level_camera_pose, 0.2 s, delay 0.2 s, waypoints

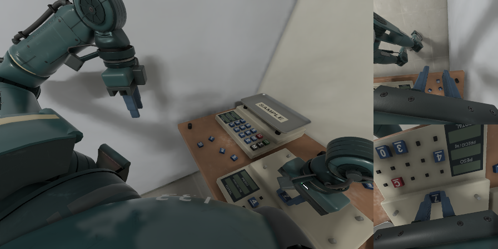R 291 404 116, 0 100 1, -38 0 93, 22. L -143 215 286, 0 100 -1, -7 1 100, 32. Base. Camera 494, 0 70 72, 100 0 0
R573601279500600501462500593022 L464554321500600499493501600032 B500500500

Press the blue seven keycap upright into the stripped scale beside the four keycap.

R561605281499600501462499593010 L464554322500600498493502600032
